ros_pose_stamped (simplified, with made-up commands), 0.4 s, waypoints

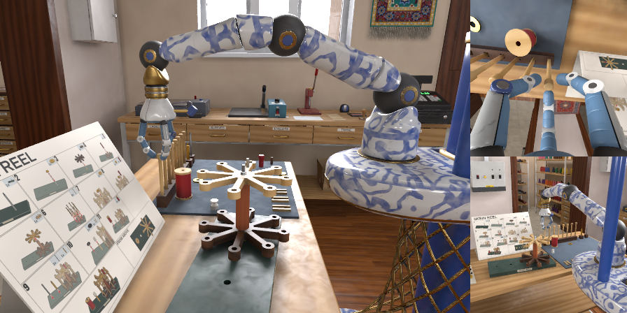R 684 68 165, 1 -1 -100, 39 92 0, 26, tips 0 -21 146, 19 11 146, -17 10 147. Base. Camera 419 904 405, 7 -96 -28, -100 -7 0
pose: {position: {x: 0.6844, y: 0.0677, z: 0.1648}, orientation: {x: 0.201, y: 0.980, z: -0.002, w: 0.004}}
gripper: {position: 0.0259}
thumb: {thumb_x: 0.0000, thumb_y: -0.0212, thumb_z: 0.1463}
index: {index_x: 0.0189, index_y: 0.0110, index_z: 0.1465}
middle: {middle_x: -0.0170, middle_y: 0.0098, middle_z: 0.1468}
base: {forward: 0.0000, left: 0.0000, turn_left: 0.000}

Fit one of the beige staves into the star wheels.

pose: {position: {x: 0.6846, y: 0.0680, z: 0.1610}, orientation: {x: 0.201, y: 0.980, z: -0.002, w: 0.004}}
gripper: {position: 0.0113}
thumb: {thumb_x: 0.0000, thumb_y: -0.0146, thumb_z: 0.1463}
index: {index_x: 0.0126, index_y: 0.0068, index_z: 0.1465}
middle: {middle_x: -0.0090, middle_y: 0.0051, middle_z: 0.1469}
base: {forward: 0.0001, left: 0.0000, turn_left: 0.000}
